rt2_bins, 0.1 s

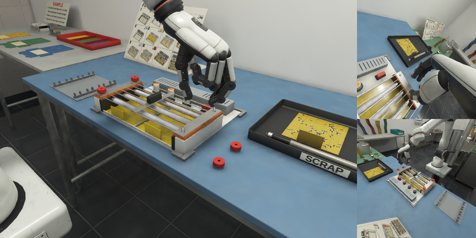R 530 -162 130, -3 2 -100, 42 -91 -3, 40, tips 21 36 176, 34 97 178, 9 97 178, -14 57 93, -31 56 85. Base. Camera 77 -471 380, 66 55 -50, 65 -76 1

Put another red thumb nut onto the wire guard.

0 130 116 128 128 128 148 180 128 128 128 128 128 128 128 128 128 128 128 128 128 128 128 128 128 128
